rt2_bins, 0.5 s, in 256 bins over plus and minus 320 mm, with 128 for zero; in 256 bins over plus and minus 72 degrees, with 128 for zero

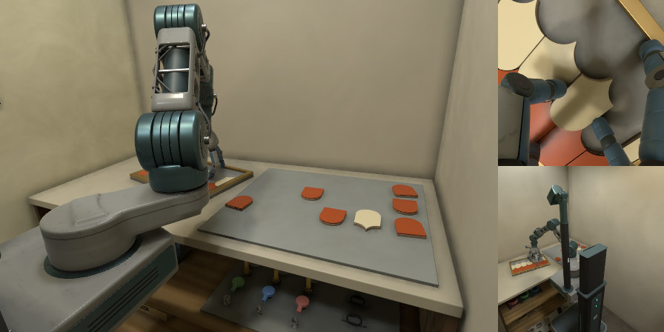R 565 122 33, 2 12 -99, -21 -97 -12, 51, tips 0 -37 157, 98 0 155, 0 33 157, -97 0 156. Base. Camera -218 -453 379, 84 43 -33, 43 -90 -5

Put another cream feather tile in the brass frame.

0 128 128 128 127 128 128 151 128 122 129 133 128 126 128 136 129 122 128 125 128 128 128
